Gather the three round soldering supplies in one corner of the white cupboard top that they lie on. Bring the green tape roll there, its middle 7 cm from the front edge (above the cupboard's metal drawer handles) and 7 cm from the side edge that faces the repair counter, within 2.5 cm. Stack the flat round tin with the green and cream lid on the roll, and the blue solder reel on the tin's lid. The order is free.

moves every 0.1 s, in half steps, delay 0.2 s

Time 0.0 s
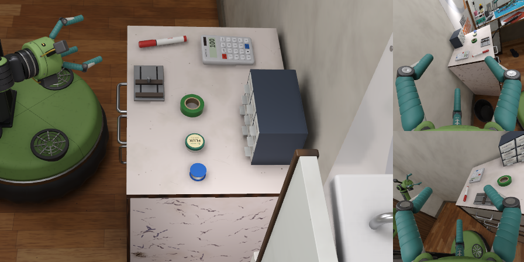C553 R459775514575516564564510424102e373790527 L486760662540518410408504460102e420803726

hold
R506504500496500500500
R516512500488500500500
R532520502476500500500
R544530502466500500500
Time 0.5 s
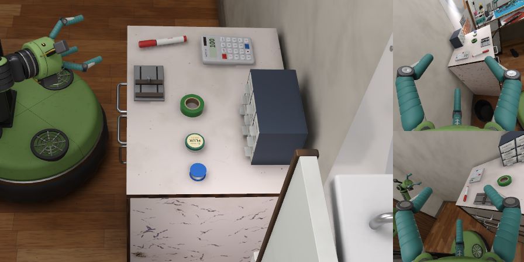C553 R459775514575516564564509423102e373790527 L486760662540518410408504460102e420803726

R554536504460500502500
R558540504456500502500
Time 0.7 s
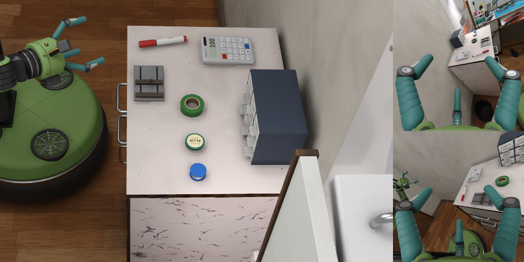C553 R461777514575520563564505423102e374789526 L486760662540518410408504460102e420803726

R562540504454500502500
R562542502452500500500
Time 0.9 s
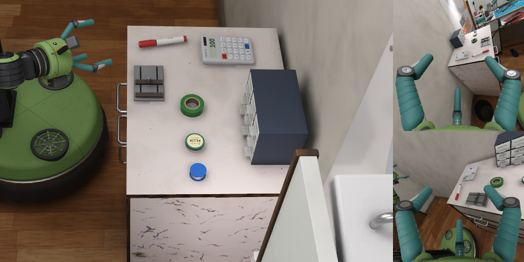C553 R466780515575527561564496423102e376789525 L486760662540518410408504460102e420803726

R564542502452500500500
R562542502452502500500
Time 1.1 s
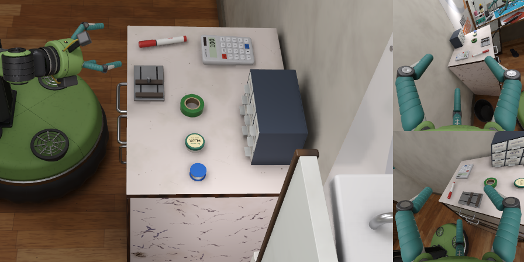C553 R471783515574535557564486425102e378788524 L486760662540518410408504460102e420803726

R562540502452502500500
R562540502452502502500
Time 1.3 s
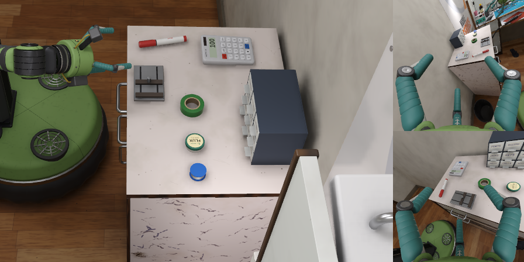C553 R477787515574543551564475428102e380787522 L486760662540518410408504460102e420803726

R562540502452500502500
R562540502452500502500
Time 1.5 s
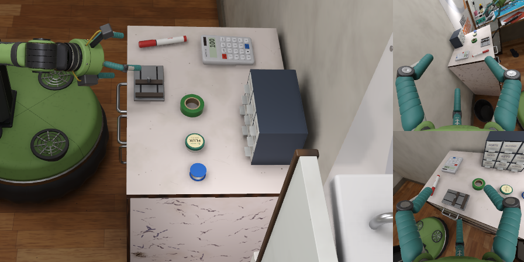C553 R482791516575550544564465432102e381786521 L486760662540518410408504460102e420803726

R562542500452500500500
R562540500452500500500
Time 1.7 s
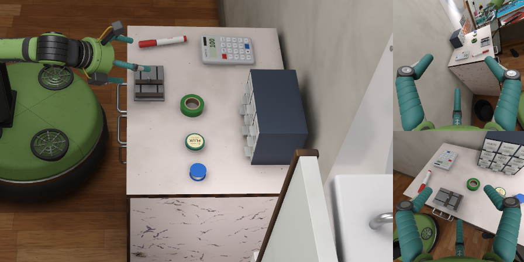C553 R488794516574556536564456438102e384785519 L486760662540518410408504460102e420803726

R562540500452502500500
R562538502452502500500
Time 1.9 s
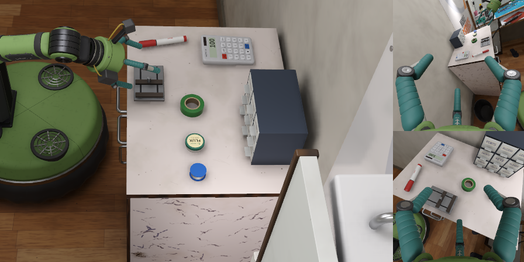C553 R492797516574560530564449443102e386783517 L486760662540518410408504460102e420803726

R562540502452502500500
R564540502454500500500e552472478
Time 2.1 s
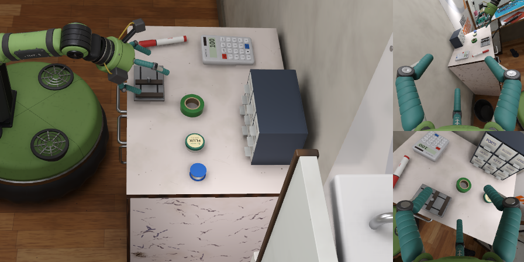C553 R499801516574564519564440453102e389781515 L486760662540518410408504460102e420803726

R562540500454500502500
R558536500458500502500
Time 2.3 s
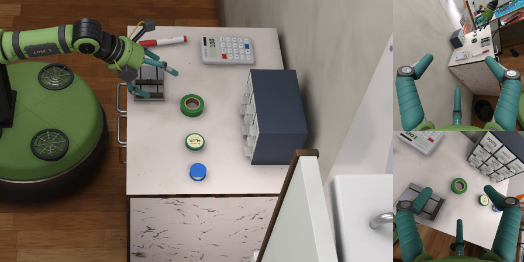C553 R503804516574566512564435460102e393779514 L486760662540518410408504460102e420803726

R548530500462502500500
R538524500470502500500
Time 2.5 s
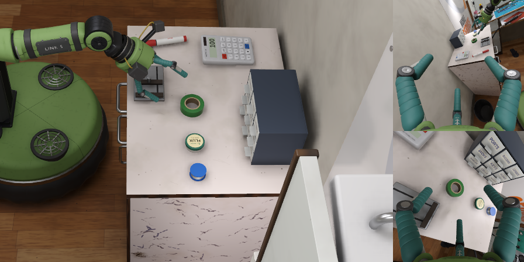C553 R509807517574567502564430470102e398777512 L486760662540518410408504460102e420803726

R524516500480502500500
hold
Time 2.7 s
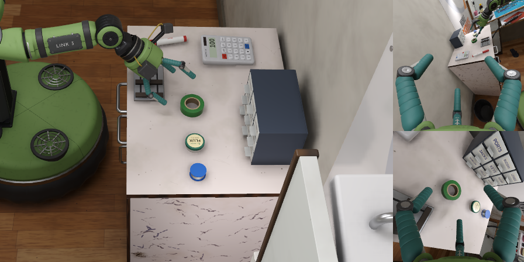C553 R515811517574567492565426481102e403776511 L486760662540518410408504460102e420803726

R504502498
hold
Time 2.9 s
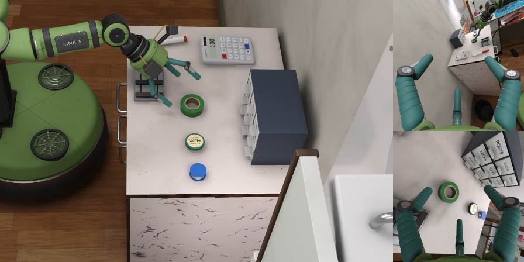C553 R517812517574566487565425486102e406777512 L486760662540518410408504460102e420803726

hold
R502502500
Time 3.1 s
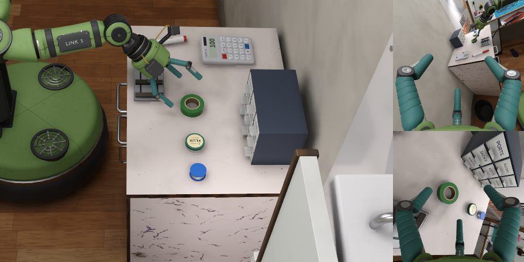C553 R518813517574566485565425487102e407778512 L486760662540518410408504460102e420803726

R510514498
R520528496
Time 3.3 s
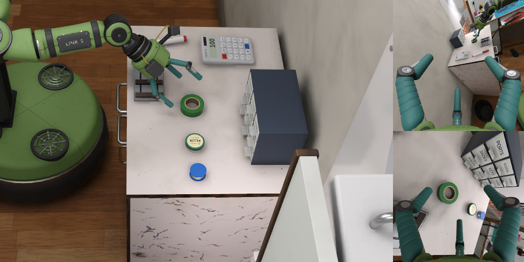C553 R518813517574566485565425487102e407778512 L486760662540518410408504460102e420803726

R530540494
R536542494
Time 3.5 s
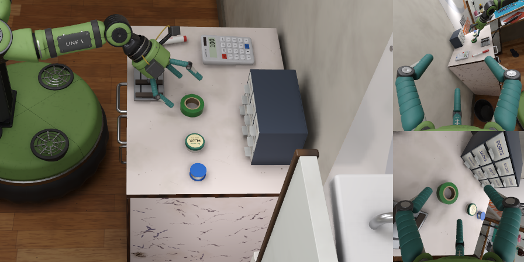C553 R518813517574566485564425487102e407778513 L486760662540518410408504460102e420803726

R534538494
R526530496
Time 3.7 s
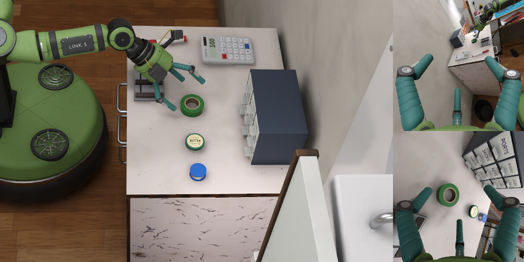C553 R521817516574566485565425487102e409780514 L486760662540518410408504460102e420803726

R518522498
R510514498
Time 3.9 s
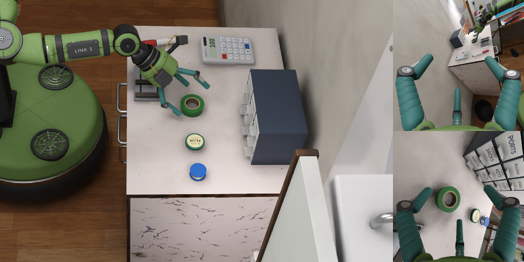C553 R523820516574566485565425487102e412782516 L486760662540518410408504460102e420803726

R506508498
hold
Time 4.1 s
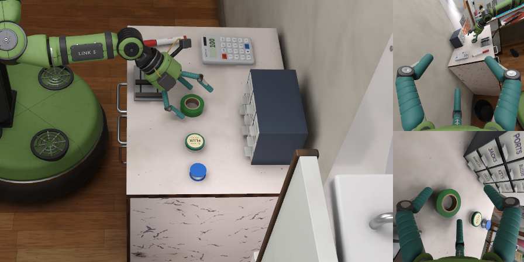C553 R525822515574566486565425487102e414784517 L486760662540518410408504460102e420803726

hold
hold
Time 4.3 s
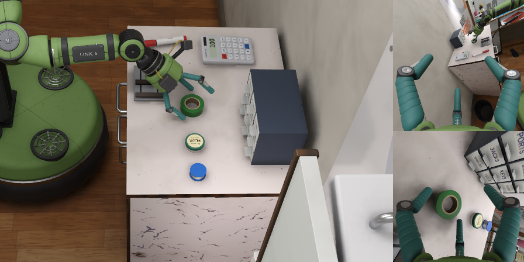C553 R526823515574566486565425487102e414784517 L486760662540518410408504460102e420803726

R500502500500500500463
R500504500
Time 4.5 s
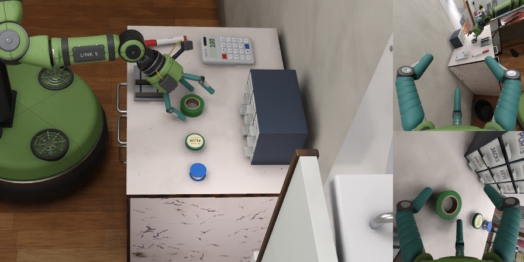C553 R527824515574566486565425487102e415784518 L486760662540518410408504460102e420803726

Re500494498
hold
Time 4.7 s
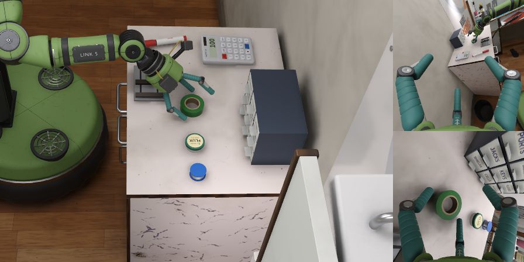C553 R527824515574566486565425487091e415785518 L486760662540518410408504460102e420803726

hold
hold
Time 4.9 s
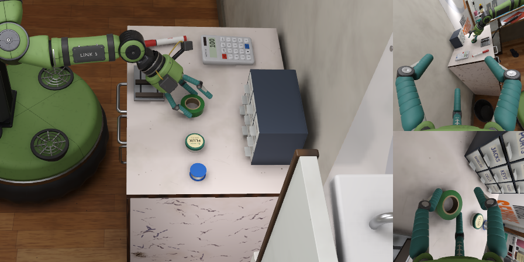C553 R527824515574566486564425487070e415785518 L486760662540518410408504460102e420803726

hold
R500502500500500500505
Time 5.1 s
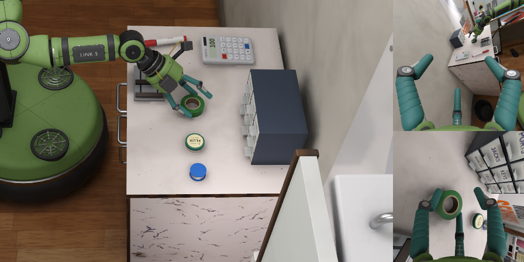C553 R527824515574566486564425487070e415784517 L486760662540518410408504460102e419803725

hold
hold
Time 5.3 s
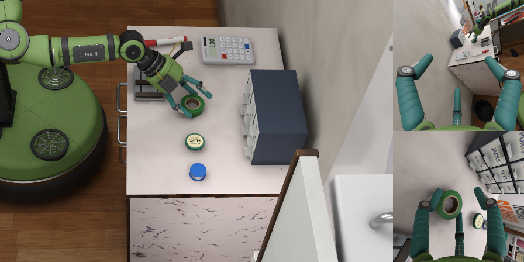C553 R527824515574566486565425487070e415784517 L486760662540518410408504460102e419803725

R500480500500504500500
R498458494500508500500
R490434474500514498500
R476432450500518500500
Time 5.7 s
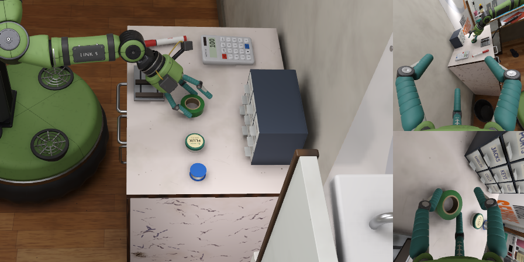C553 R526824515574566485565425487070e415784517 L486760662540518410408504460102e419803725

R462450418500522500500
R452472396500524500500e462466476
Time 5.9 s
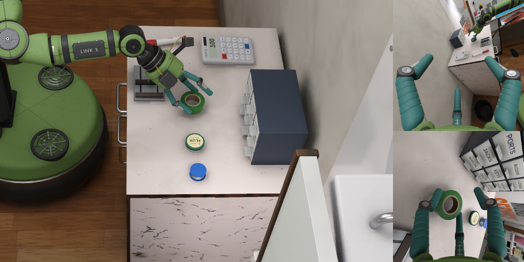C553 R526819514573566483564425485070e415782516 L486760662540518410408504460102e419803725

R446492384500526500500e458472480
R444498380498526500500e460480486
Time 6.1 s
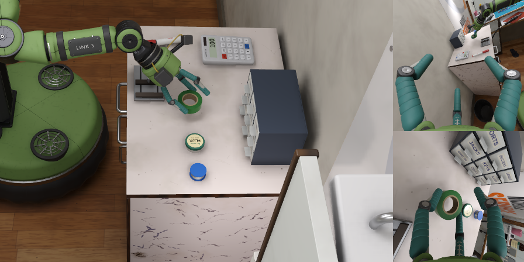C553 R523813508572566478563425481070e412779514 L486760662540518410408504460102e419803725

R444500380498526500500e466488492
R444500382498526500500e470492496
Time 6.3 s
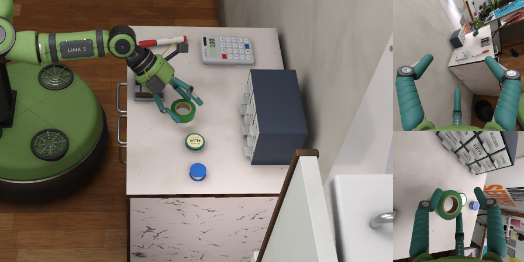C553 R519812498570566473561425476070e409776512 L486760662540518410408504460102e419803725

R448510388500524500500e478498498
R452522398500524500500e486504502
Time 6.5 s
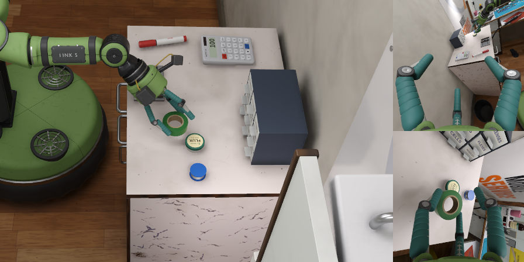C553 R514812488568566468559425471070e405775511 L486760662540518410408504460102e420803726

R462532420500520500500
R472532442498516500500
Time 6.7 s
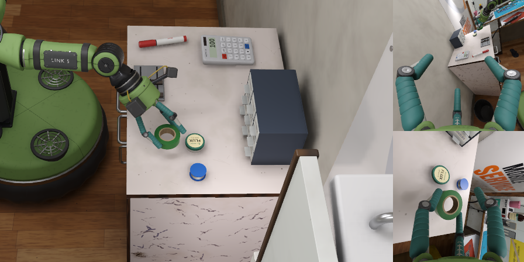C553 R509812477566566462557424467070e403774511 L486760662540518410408504460102e420803726

R484524468
hold
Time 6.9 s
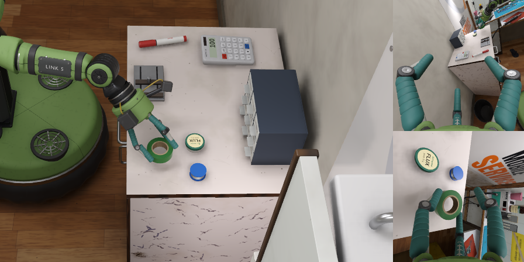C553 R506815469563566458554425463070e402775511 L486760662540518410408504460102e420803726

hold
hold
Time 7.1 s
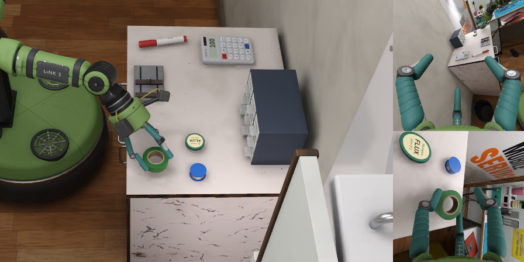C553 R504818466562565456553424462070e402776512 L486760662540518410408504460102e419803725

R500512502
R500524502
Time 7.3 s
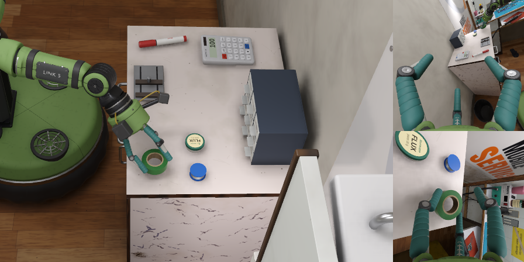C553 R504818465561565456553424462070e402777512 L486760662540518410408504460102e419803725

R500532500
R502528500
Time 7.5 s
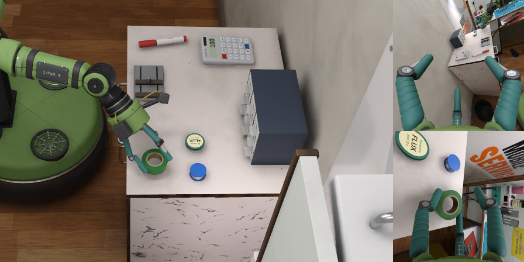C553 R504818465561565456553424462070e402777512 L486760662540518410408504460102e419803725

R500520500
R500514500500500500520
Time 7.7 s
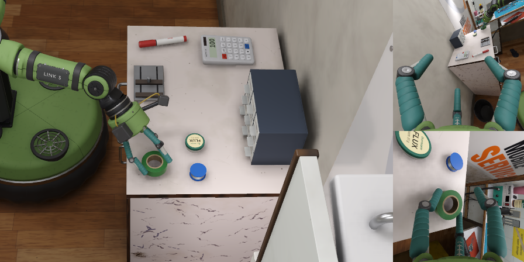C553 R504821465561565456553424462070e402778513 L486760662540518410408504460102e419803725

hold
hold
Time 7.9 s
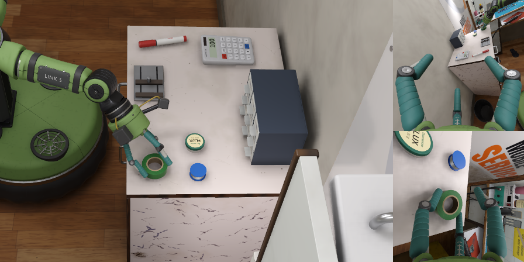C553 R504823465561565456553424462070e403779513 L486760662540518410408504460102e419803725

hold
hold
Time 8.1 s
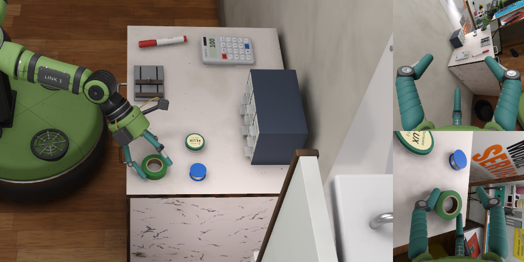C553 R504824465561565456553424462086e403779513 L486760662540518410408504460102e419803725

hold
R498482502500498500500
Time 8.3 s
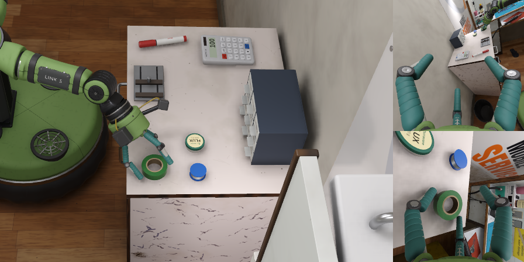C553 R504824465561565456553424462090e403779513 L486760662540518410408504460102e419803725

R498464508500496500500e488476486
R508446524500492500500
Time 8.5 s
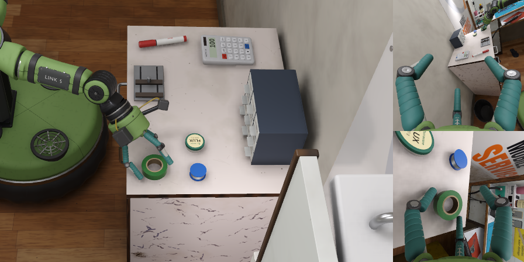C553 R504824465561565456553424462090e403779513 L486760662540518410408504460102e419803725

R524446542500488500500
R548464562500486498500
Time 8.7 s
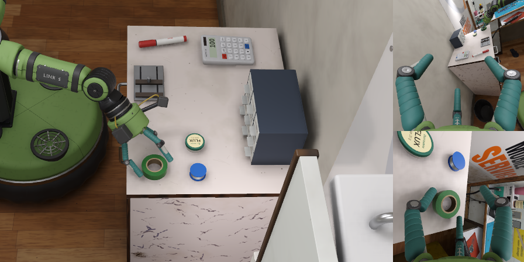C553 R504821466562565456554424463090e402778513 L486760662540518410408504460102e420803725

R566486574500484498500
R572504578500486498500
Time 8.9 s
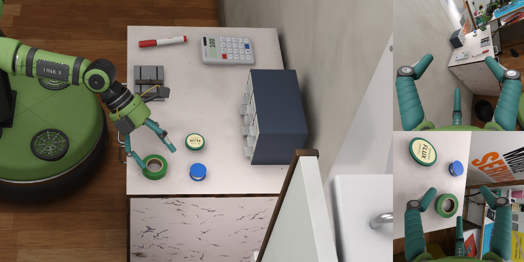C553 R506816470564565459555424465090e402776511 L486760662540518410408504460102e420803726

R570508572498486500500
R556508562500488500500
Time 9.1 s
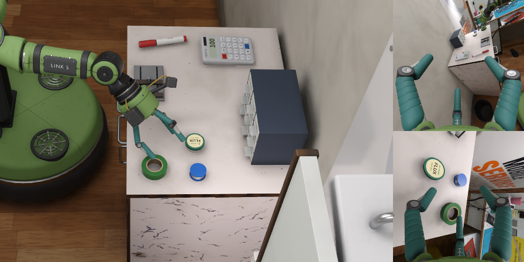C553 R510815475565565461556424466090e404776511 L486760662540518410408504460102e420803726

R542506548500490498500
R524504528
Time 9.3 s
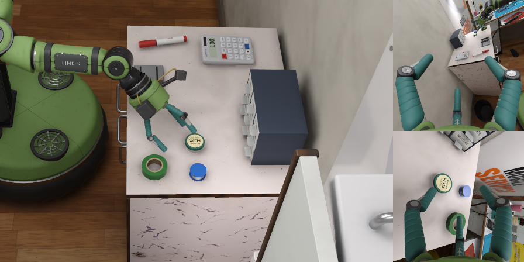C553 R518816483567565464557424470090e409777512 L486760662540518410408504460102e420803726

R512502512
hold
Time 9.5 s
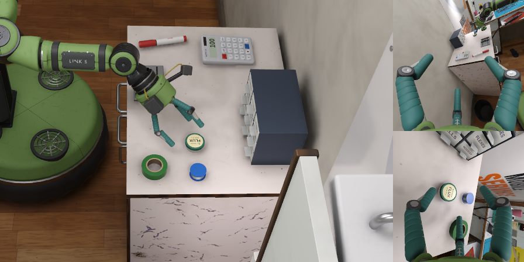C553 R521816487568564466558424471090e412779513 L486760662540518410408504460102e420803726

hold
hold
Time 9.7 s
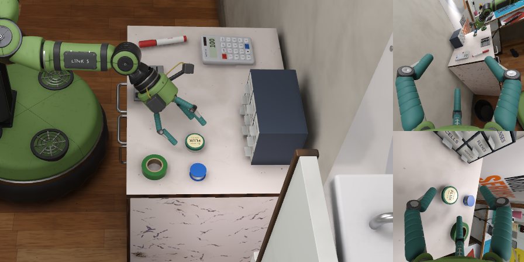C553 R522816488569564466557423472090e413779514 L486760662540518410408504460102e420803726

R510516494
R522530488
R528538486
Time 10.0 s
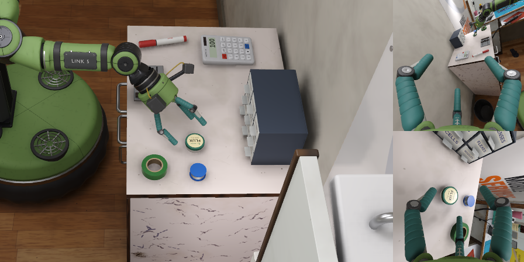C553 R522816488569564466557423472090e413779514 L486760662540518410408504460102e420803726

R528534486
R520526490
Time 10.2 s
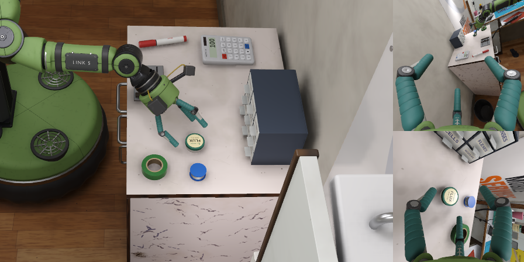C553 R523819487569564466557423471090e415781515 L486760662540518410408504460102e420803726

R512516494
R506508498
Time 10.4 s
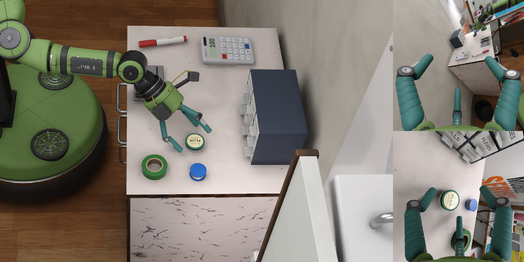C553 R526822486569564466557423471090e418782517 L486760662540518410408504460102e420803726

hold
hold
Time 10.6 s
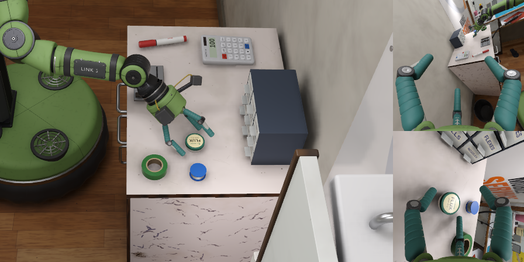C553 R527823485569564466557423471090e419783518 L486760662540518410408504460102e420803726

hold
R500502500500500500462
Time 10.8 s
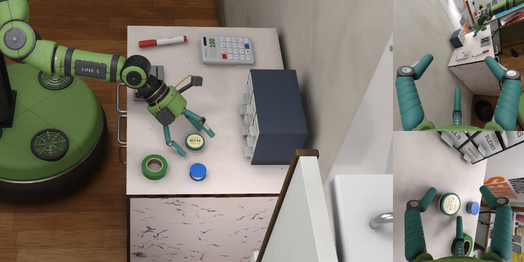C553 R528824485569564466557423471090e420783518 L486760662540518410408504460102e420803726

hold
R500504498
